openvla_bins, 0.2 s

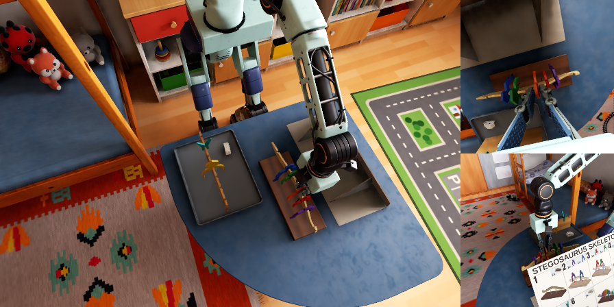R 219 105 829, 0 41 91, 35 86 -38, 15. Base. Camera 949, 0 -41 -91

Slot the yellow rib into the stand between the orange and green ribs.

127 122 116 127 128 128 28 128 128 128
